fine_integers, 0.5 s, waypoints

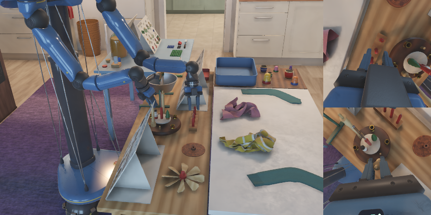R 542 97 188, 2 43 -90, 100 -5 -1, 19. L 650 306 114, 22 -19 -96, -65 -76 0, 35. Base. Camera 1662 -981 999, -62 63 -47, 73 69 -4
54156,9691,18808,-20284,-19228,-4535,1943,64993,30574,11363,28247,-10488,4207,3451,0,0,0

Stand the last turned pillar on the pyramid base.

55438,13187,18850,-18918,-20347,-4288,1073,64977,30564,11370,28242,-10489,4209,3451,1,-4,0
